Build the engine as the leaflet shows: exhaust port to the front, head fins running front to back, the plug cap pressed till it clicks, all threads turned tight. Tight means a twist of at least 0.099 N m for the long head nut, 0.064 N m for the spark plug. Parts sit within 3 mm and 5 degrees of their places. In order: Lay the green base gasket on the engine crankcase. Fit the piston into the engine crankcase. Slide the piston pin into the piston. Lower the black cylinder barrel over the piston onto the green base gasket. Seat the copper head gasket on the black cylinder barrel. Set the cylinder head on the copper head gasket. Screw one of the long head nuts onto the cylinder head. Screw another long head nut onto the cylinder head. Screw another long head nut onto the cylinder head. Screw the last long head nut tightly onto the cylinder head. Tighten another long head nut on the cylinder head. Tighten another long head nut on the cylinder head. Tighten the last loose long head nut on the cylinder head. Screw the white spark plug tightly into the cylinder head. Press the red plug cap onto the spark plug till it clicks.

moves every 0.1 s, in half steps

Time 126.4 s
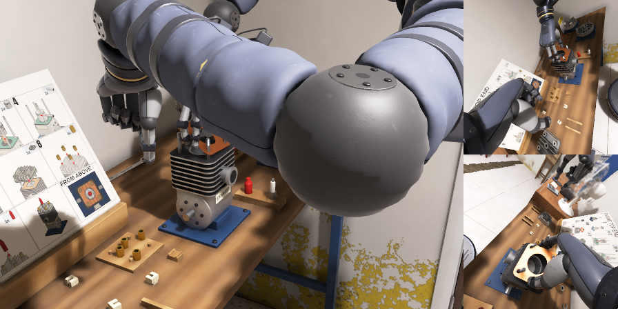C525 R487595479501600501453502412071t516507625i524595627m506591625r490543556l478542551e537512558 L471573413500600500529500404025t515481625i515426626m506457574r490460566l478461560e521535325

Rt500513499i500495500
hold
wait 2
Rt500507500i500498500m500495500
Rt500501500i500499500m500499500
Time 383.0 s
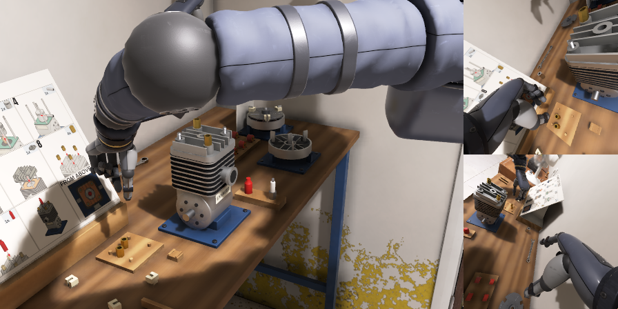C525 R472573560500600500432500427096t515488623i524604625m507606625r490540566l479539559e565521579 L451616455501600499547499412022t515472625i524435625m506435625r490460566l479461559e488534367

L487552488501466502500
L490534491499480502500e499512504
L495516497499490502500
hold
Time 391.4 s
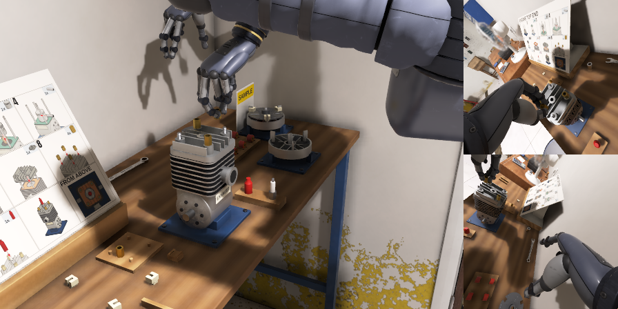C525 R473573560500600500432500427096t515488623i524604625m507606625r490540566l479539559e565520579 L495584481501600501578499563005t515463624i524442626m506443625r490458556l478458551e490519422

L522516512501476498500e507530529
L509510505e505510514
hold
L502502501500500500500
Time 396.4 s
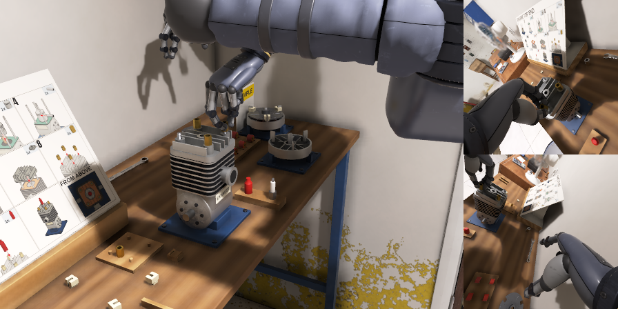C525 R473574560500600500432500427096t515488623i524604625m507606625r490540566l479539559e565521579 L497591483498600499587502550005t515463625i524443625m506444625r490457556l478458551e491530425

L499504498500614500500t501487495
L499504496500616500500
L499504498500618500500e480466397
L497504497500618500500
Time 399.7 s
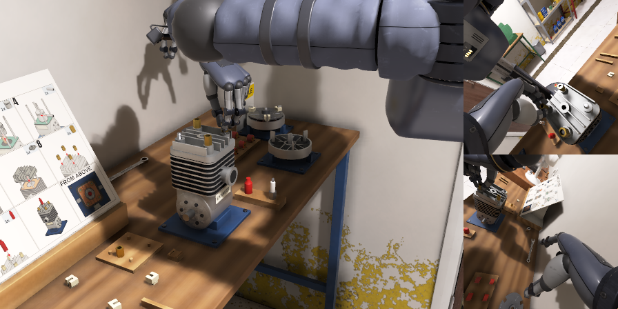C525 R472573560500600500432500427096t515488623i524604625m507606625r490540566l479539559e565520579 L496592483502600498432503573005t515463624i524442625m506444625r490457556l478458551e492537429

hold
Lt499491497
Lt499489497i498507498m500505498
hold
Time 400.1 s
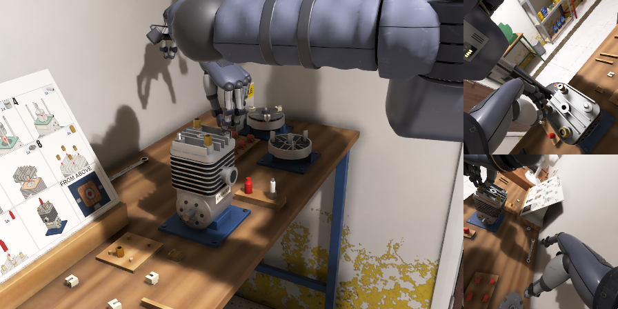C525 R472573560500600500432500427096t515488623i524604625m507606625r490540566l479539559e565520579 L496592483502600498432503573005t515463624i524442625m506444625r490457556l478458551e492537429

hold
Lt500489496
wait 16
Lt500491497i499506498m500504498
Lt500497499i500502499m500502499
Lt500501500i500499500m500499500
Lt500502500i500498500m500498500
Lt500503500i499497500m500497500
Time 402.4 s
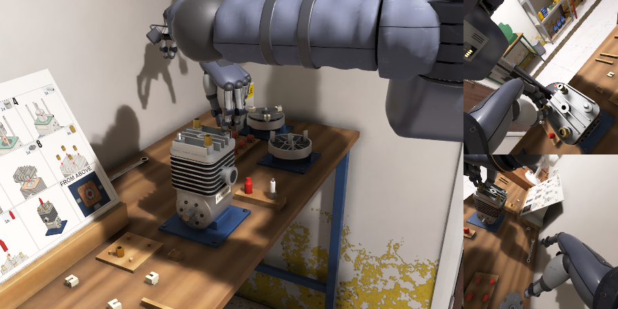C525 R472573560500600500432500427096t515488623i524604625m507606625r490540566l479539559e565520579 L496591483502600498432503573008t515464624i524441625m506443625r490457556l478458551e492537429

Lt500504500i500496500m500495500
Lt500505500i500495500m500494500r500500503l500500502
Li500497500m500494500r500500504l501502505
Li500499500m500498500r500501504l501503506
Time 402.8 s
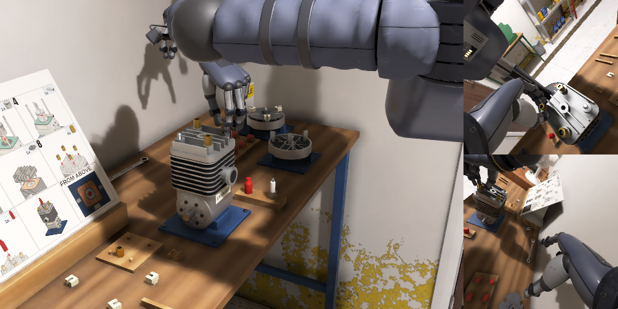C525 R472573560500600500432500427096t515488623i524604625m507606625r490540566l479539559e565520579 L496592483502600498432503573018t514469624i524436625m506436625r490457559l478458553e492537429

Li500501500r500504505l500501503
L500502500500496500500r500503504l500500502
L500502500502458501500m500501500r500502503l500500502e488500474
L499504498502414501500r500500502
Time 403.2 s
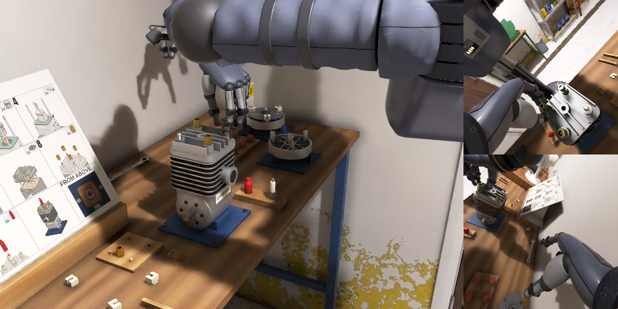C525 R472573560500600500432500427096t515488623i524604625m507606625r490540566l479539559e565520579 L496592483501600498423502564018t515470624i524436625m506436625r490461564l478460557e491538427

L497502495502390501500e469508415
L500502494500384500500r500499501l500500501
L501498496500384500500r500499501e476500390
L502500499502384501500
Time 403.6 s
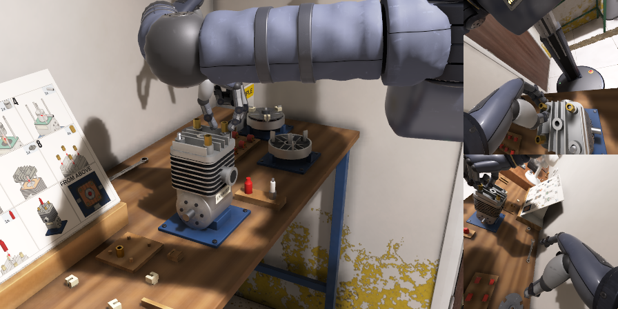C525 R472573560500600500432500427096t515488623i524604625m507606625r490540566l479539559e565520579 L496592482501600499401501486018t515470624i524436625m506436625r490460565l478460559e486540407

L502500499502384501500l501501501e489484385
L503502497502386501500
L502498499502398501500e501454419
L504498501502414501500e504434445
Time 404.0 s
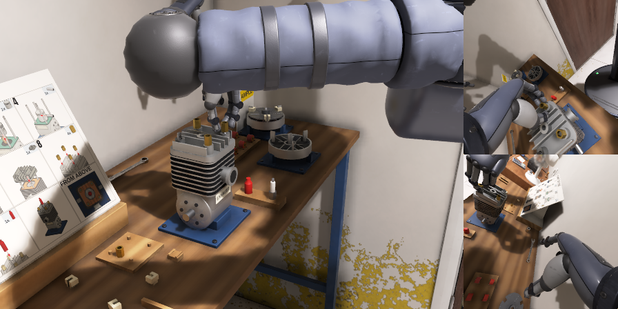C525 R472573560500600500432500427096t515488623i524604625m507606625r490540566l479539559e565520579 L496592482500600500442500418018t515470624i524436625m506436625r490460566l479461560e484535386

L504500501500422500500
L504502501500428500500
L502502501501436498500
L502502499501440498500e504472499
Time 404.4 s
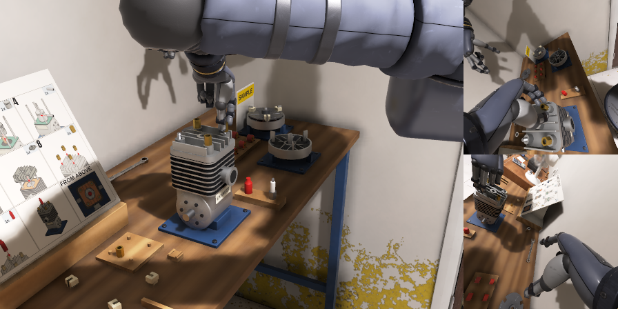C525 R472573560500600500432500427096t515488623i524604625m507606625r490540566l479539559e565520579 L496591482500600500492500400018t515470624i524436625m506436625r490460566l479461560e486521382

L502502499500438500500e499518496
L502502501500426500500e494568498
L499502502500414500500e491576516
L498502501500404500500
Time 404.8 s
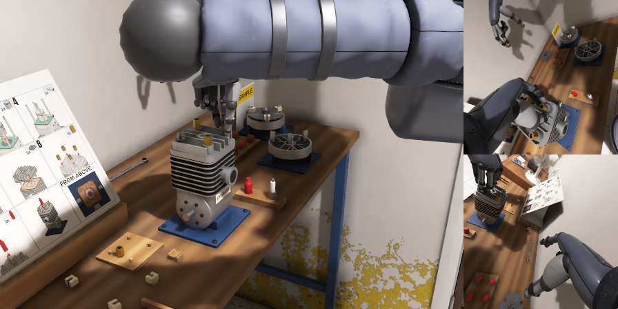C525 R472573560500600500432500427096t515488623i524604625m507606625r490540566l479539559e565520579 L497591482501600500544499410018t515470624i524436625m506436625r490460566l479461560e485532383

L499500502499394502500
L501502502499386502500e498512601
L501502502499384502500e506496617
L499504502498384499500e514482620
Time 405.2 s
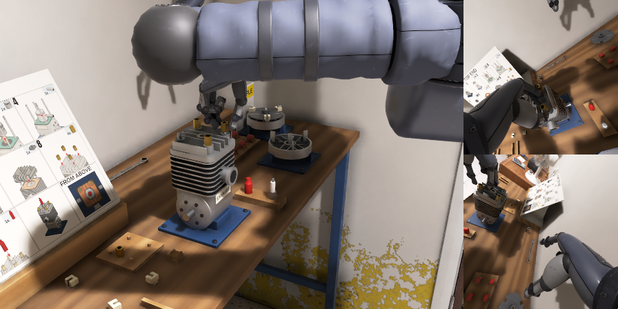C525 R472574560500600500432500427096t515488623i524604625m507606625r490540566l479539559e565521579 L497591482500600501595500470018t515470624i524436625m506436625r490460566l479461560e485536402

Re502498501 L502502501496384499500e523448616
L500500500498384499500e528458605
Re498492499 L500500500498384501500e527494584
L502504501498410499500e520508555
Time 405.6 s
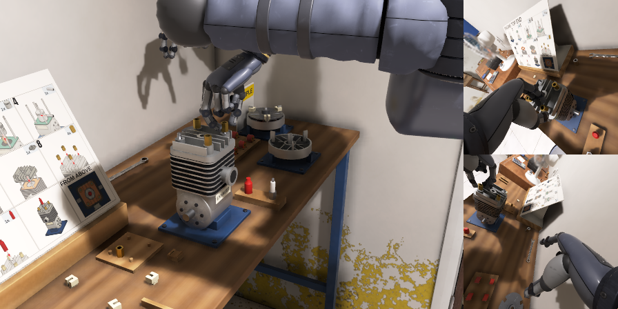C525 R473573560500600500432500427096t515488623i524604625m507606625r490540566l479539559e565520579 L497591483500600501585500553018t515470624i524436625m506436625r490460566l479461560e489531423

L500502500498456499500
hold
hold
L502502499500500500500
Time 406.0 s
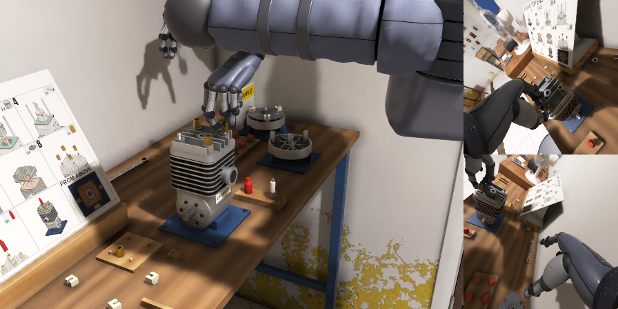C525 R472573560500600500432500427096t515488623i524604625m507606625r490540566l479539559e565520579 L497591482500600500573500569018t515470624i524436625m506436625r490460566l479461560e491532426

hold
hold
hold
Lt500497500i500503500m500503500
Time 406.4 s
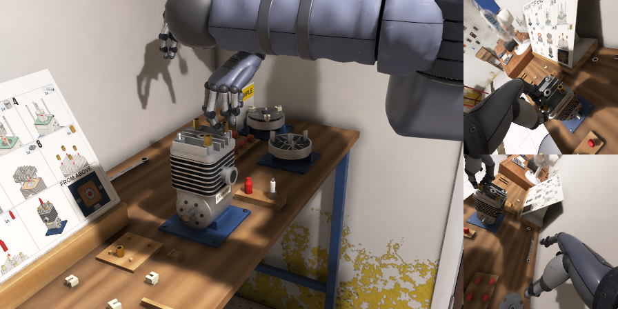C525 R472573560500600500432500427096t515488623i524604625m507606625r490540566l479539559e565520579 L497591483500600500573500569018t515470624i524436625m506436625r490460566l479461560e491532426

Lt500495500i500504500m500505500
Li500504500m500505500
Lt500496500i500505500m500505500
Lt500501500i500505500m500505500
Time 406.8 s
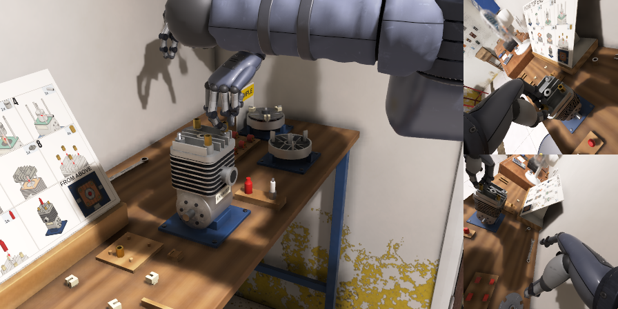C525 R472573560500600500432500427096t515488623i524604625m507606625r490540566l479539559e565520579 L497591483500600500573500569010t515466625i524441625m506442626r490460566l479461560e491532426

Li500505500m500501500
Lt501496499i500501500m500502499
Lt501490497i499501499m500503498r500500499l500500499
L500502500500506500500t501488497i499502499m500504498r500500497l500500497
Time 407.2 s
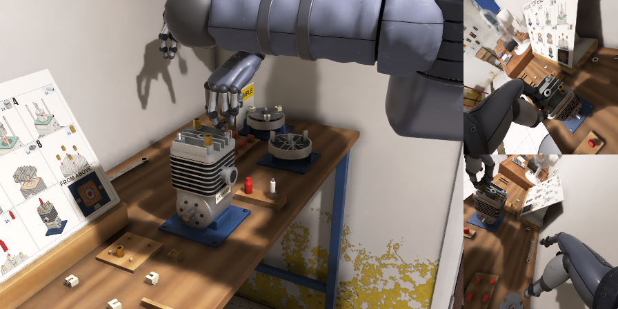C525 R472573560500600500432500427096t515488623i524604625m507606625r490540566l479539559e565520579 L497591482500600500573500569008t515466624i524443626m506443625r490460566l479461560e491532426

L500504500500544500500i499503498l501500497
L499504498500586500500i499504498r500500497e481484447
Re498500499 L499502498500608500500i499505498m499505498r500500497l501499497
L499502498500614500500t501489497i499506498
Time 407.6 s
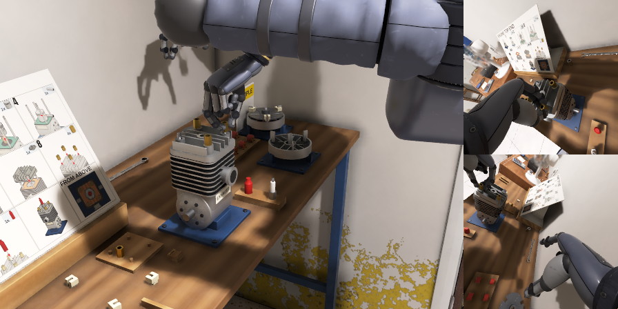C525 R473574560500600500432500427096t515488623i524604625m507606625r490540566l479539559e565521579 L497591482500600500598500522006t515464624i524442625m506445625r490460562l479461556e488529417

L498502499500616500500t501488496i499507498r500500497l500500498
L498502499500616500500t500487496r500500497l500500498
L499502498500614500500l500500498e493482388
L497502497502612499500r499499498l500499498
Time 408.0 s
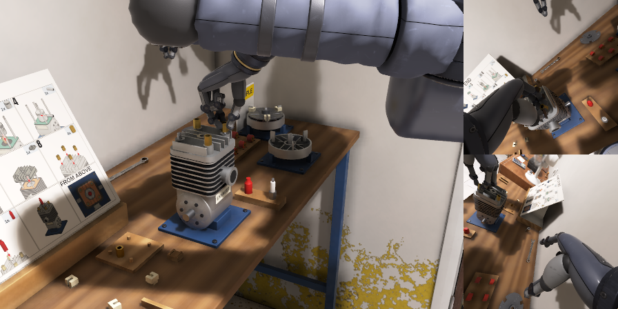C525 R472573560500600500432500427096t515488623i524604625m507606625r490540566l479539559e565520579 L497591482500600499580500440004t516463624i524444625m505445625r491460558l479460553e485524396

L496502499502600499500
L498502499502586499500e508478448
L498504501500578500500t499490496r500499499l500499499
L498502501500570500500
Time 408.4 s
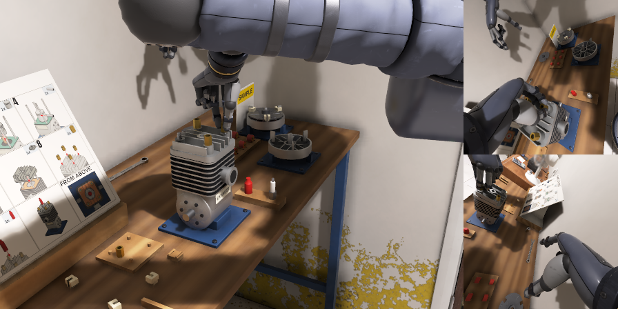C525 R472573560500600500432500427096t515488623i524604625m507606625r490540566l479539559e565520579 L497592482500600499525500403003t516462624i524443625m505445625r490459557l479459552e486521383

L498502501501564498500
L498502501501562498500t498490496r500499499e498522493
L498502501502564501500
L498502501502570501500
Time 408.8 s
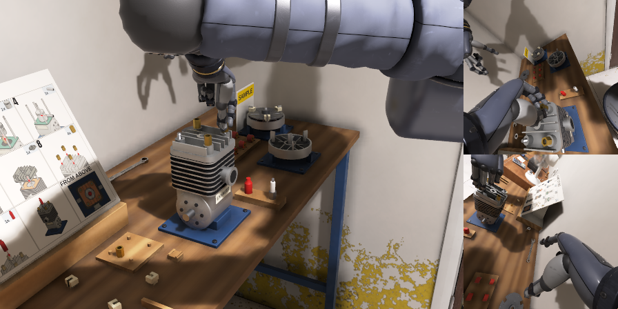C525 R472573560500600500432500427096t515488623i524604625m507606625r490540566l479539559e565520579 L496591482500600500478500402004t516463624i524444625m505445625r490458556l478459551e485525382

L498502501500576500500
L498502501498582499500
L499502502498596501500
L499502502500610500500t498490497i498507498r500499500e500526593
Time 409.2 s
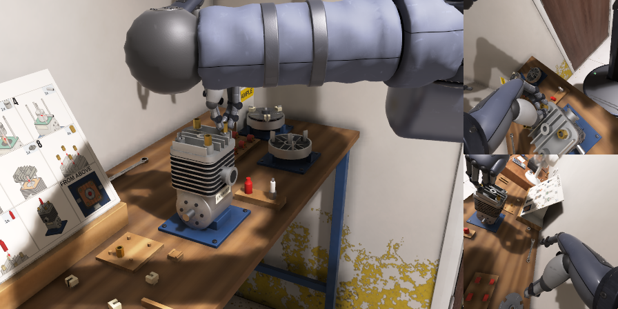C525 R472573560500600500432500427096t515488623i524604625m507606625r490540566l479539559e565520579 L496591482500600500425500433003t515463623i524443625m505445625r490458556l478459551e484536391

L499502502500616500500
L501502502500618500500e513498613
L501502502498618501500
L502502501498618501500e526484602
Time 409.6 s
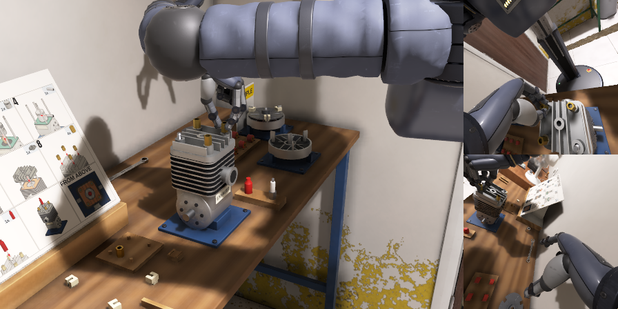C525 R472573560500600500432500427096t515488623i524604625m507606625r490540566l479539559e565520579 L496591483500600501401500513004t515463624i524443626m505445625r490457556l478459551e487538413

L502502501498616501500
L502502501498602501500
L500502500498560501500
L501502498i498508497
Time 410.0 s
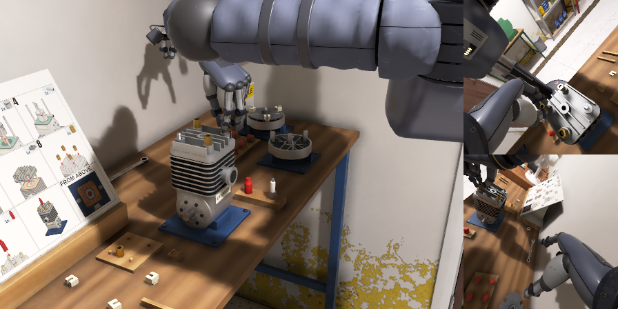C525 R472573560500600500432500427096t515488623i524604625m507606625r490540566l479539559e565520579 L496592483501600501431500572003t515463624i524443626m505445625r490457556l478459551e491536427

L501502498
Lt498492497i498506497m501503499
Lt498493498i498505498m501502499
L501502498499502502500
